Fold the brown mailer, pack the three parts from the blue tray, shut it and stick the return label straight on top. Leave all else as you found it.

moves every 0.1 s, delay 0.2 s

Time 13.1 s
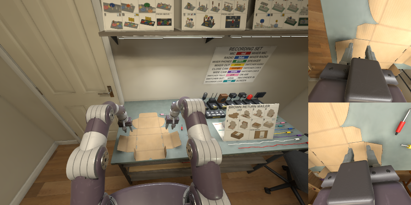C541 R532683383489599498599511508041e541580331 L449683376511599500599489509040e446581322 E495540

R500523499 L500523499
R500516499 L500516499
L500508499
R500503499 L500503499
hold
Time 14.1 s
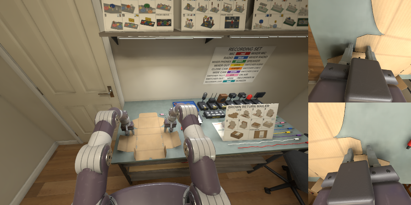C540 R530698387489599499599511508042e540592338 L449697380510599501599490509041e446594328 E495540

R491502500 L506502501
R494500500 L506500501
R496497499 L505497500
R496492499500500502500 L504492499
R495487499500500505500 L504486499500500495500
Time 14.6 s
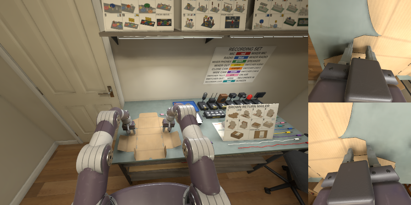C540 R527698387490599499599510508043e538593337 L451697380510599501599490510042e448594328 E495540

R494482498500500508500 L506482498501500492500
R492480497499500509500 L509480499501500491500
R489480497499500509500 L512480499501500491500
R485481498499500511500 L515480500501500489500
R481481497499500513500 L519482501501500487500
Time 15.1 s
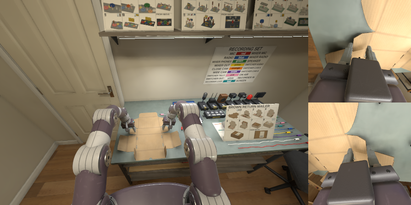C540 R526690387481598499598519508043e540588335 L453689380519598502598481510042e446590326 E495540

R478484497499500514500 L522485501501500486500
R476488497499501514500 L524489501501500486500
R475494497499501513500 L526494502500500487500
R474499497499500510500 L526499502500500490500
R474506497499500507500 L526506502500499493500
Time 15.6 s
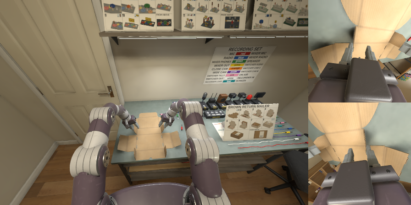C540 R516681387461592498592539507040e541584334 L463680382539592504592461509040e445586325 E495540

R476513497499500504500 L524512501500499496500
R481520498 L520519501500500497500
R486519498 L514520500
R492520497 L509520498
R496519497 L504518498
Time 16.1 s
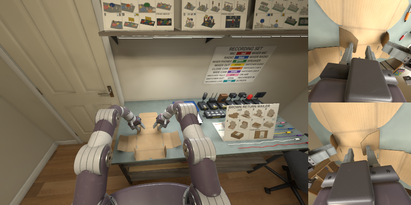C541 R504686385454588496588547507040e537588334 L475686382547588504588453509040e449590325 E495540

R499514498 L501514499
R500508499 L500508499
R500501500 L499501499
R501496499500500499500 L499496499500500502500
R503487499500500493500 L497487498499500508500
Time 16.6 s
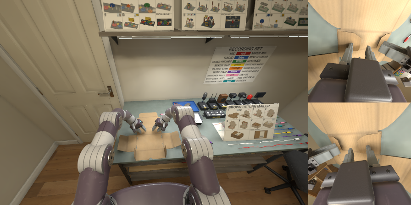C541 R502694385453588497588547507040e536594337 L476693383547588505588453509039e450596328 E495540

R506477499501500485500 L494477498499500515500
R514465500502500482500 L486466497499500518500
R521459498502498482460 L482460497499502518460
R523471484503489487500 L497473496502511510500
R521487469505479492500 L517491496505521501500
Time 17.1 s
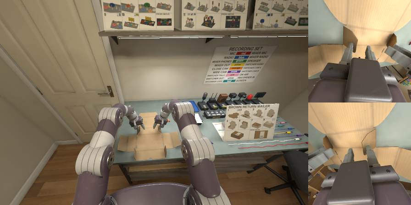C541 R507683385472596498596528508041e533585333 L472682382528596503595472510040e454587325 E495540

R518496458505475495500 L531503496506526497500
R516497452505474496500e503472480 L536506495507527496500
R512498448504473496500e501474480 L538509494509527495500
R508499447503473496500e498477479 L537512494509526495500
R506500447503473496500e497482479 L536515494509526495500
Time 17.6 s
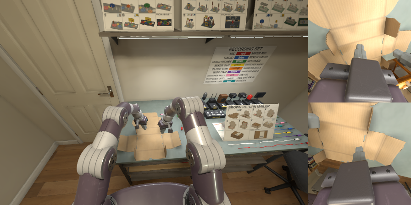C541 R516678367484599500588515546000e534570322 L484681380528596502591474469000e460584323 E495540

R505500447503473496500e497483479 L535515495510526495500
R505500447502473496500 L532517495511525495500
R505501447502473496500 L527519495511525495500
R505505448502473496500 L519517497511525495500
R505510454501473496500 L510515498511523495500
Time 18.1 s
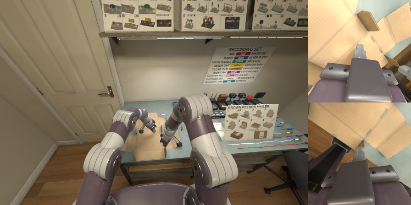C541 R519679340490600500556505582000e533559311 L502690378537593504564478426000e468591324 E495540

R503519470501474496500 L503508499508514497500
R502526487501474497500 L500503499503505499500
R501525497500474497500
R501518500500475497500
R500509500501484498500
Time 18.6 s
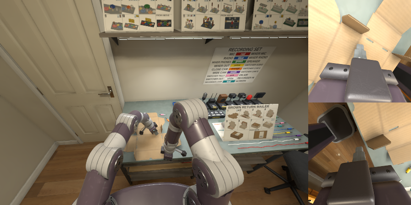C540 R521688324497600500511501599000e529562308 L506695378542591504540486410000e469597325 E495540

hold
hold
hold
hold
hold
